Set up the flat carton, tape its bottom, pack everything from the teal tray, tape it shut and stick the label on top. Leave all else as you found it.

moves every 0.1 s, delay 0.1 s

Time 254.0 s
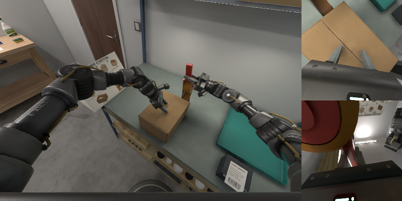C549 R550605400417478551445515418022e614601298 L524642362557582497495500400056e434564331 E500549

hold
hold
hold
R493500492 L501506499
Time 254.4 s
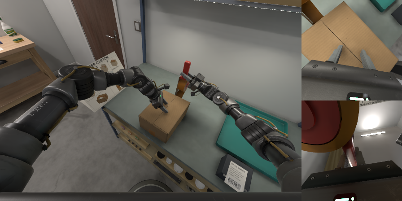C548 R547605404423470556439507421022e607606299 L524642362558582498495500400056e434564331 E500549

R487500483500499500500 L501506498
R486500480
R490499484e506505490
R492497490500499501500e504502494
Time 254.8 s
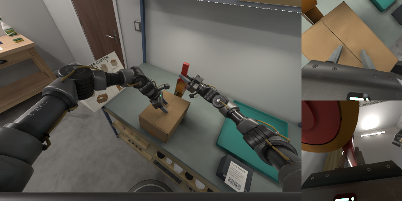C549 R544605399423470556439507421022e609609295 L524642361558582498495500400056e434564331 E500549

R494495495e503501497
R496489498
R498484499
R498479498
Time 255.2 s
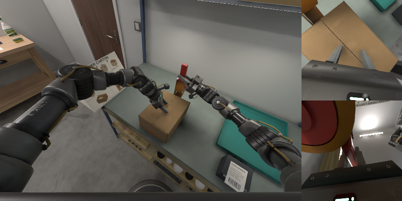C549 R542603396422469555440510421023e611608294 L524642361557582498495500400056e434564331 E500549

R498478497
R496477496499500501500
R493478493501500500500
R488480486504499497500
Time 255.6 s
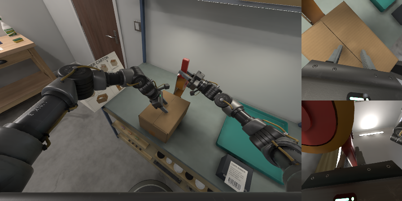C549 R541594396422469555440511421023e614606294 L524642361557582498495500400056e434564331 E500549

R484483479507499494500
R480491474509499493500
R478498472510500493500
R478503473509500494500
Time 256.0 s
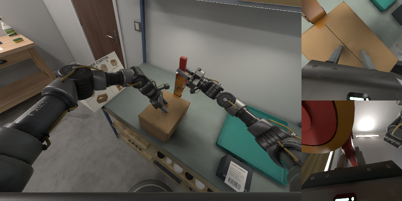C549 R535588388420470552441525423023e618605292 L524642361557582498495500400056e434564331 E500549

R480504474506499495500 L500505498499500501508
R484507479505499496500 L498499500500504502500
R487508483506499496500 L493493503500510504528
R489509486507500495500 L481492511501514505500
